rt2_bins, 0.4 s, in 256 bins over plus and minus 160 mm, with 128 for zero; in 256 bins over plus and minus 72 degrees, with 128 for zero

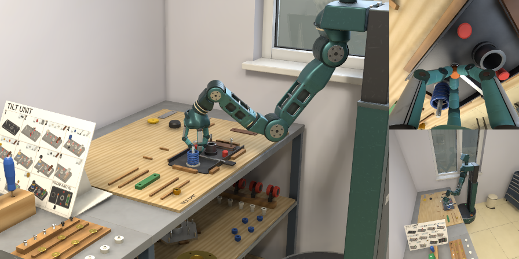R 465 285 828, -1 0 -100, -97 -24 1, 12, tips 0 -12 151, 13 8 151, -14 8 152. Base. Camera -613 2077 1629, 49 -81 -33, -85 -52 0

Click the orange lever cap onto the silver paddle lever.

0 128 128 124 128 128 128 215 128 128 128 128 128 128 128 128 128 128 128 128
